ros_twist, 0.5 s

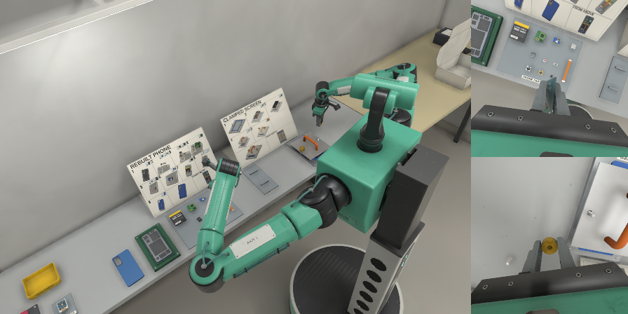R 516 -428 79, 0 -1 -100, -22 98 -1, 27. L 485 330 235, 41 0 -91, -1 -100 0, 11. Base. Camera -288 865 1357, 54 -45 -71, -71 -70 -9

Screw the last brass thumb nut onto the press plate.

right_twist: {linear: {x: -0.087, y: 0.140, z: 0.018}, angular: {x: -0.01, y: 0.01, z: 0.51}}
right_gripper: {position: 0.001}
left_twist: {linear: {x: 0.000, y: 0.001, z: 0.000}, angular: {x: 0.00, y: 0.00, z: 0.00}}
left_gripper: {position: 0.010}
cmd_vel: {linear: {x: 0.000, y: 0.000}, angular: {z: 0.000}}
